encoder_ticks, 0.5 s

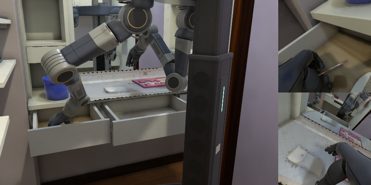R joints -57 15 49 132 -25 -101 28, 410 -179 915, 13 18 -98, 85 -53 1, 96, tips 15 -12 123, 21 106 124, 4 106 125, -13 107 122, -28 104 102. L joints 48 56 -127 75 7 -52 130, 513 249 632, 17 -17 -97, -74 -67 -2, 9, tips 17 -29 106, 18 -64 108, 7 -43 74, -10 -40 66, -21 -39 60. Torso joints 544. Base. Camera -450 893 1143, 58 -77 -27, -80 -60 0
1395,2214,2611,3547,1767,900,2361,96,15,-12,123,21,106,124,4,106,125,-13,107,122,-28,104,102,2596,2690,604,2902,2126,1454,3528,9,17,-29,106,18,-64,108,7,-43,74,-10,-40,66,-21,-39,60,544,0,0,2048

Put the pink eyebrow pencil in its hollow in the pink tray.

1395,2214,2611,3547,1767,900,2361,96,15,-12,123,21,106,124,4,106,125,-13,107,122,-28,104,102,2595,2689,605,2899,2126,1456,3528,0,18,-35,106,19,-54,108,6,-43,73,-10,-40,67,-21,-38,59,544,0,0,2048
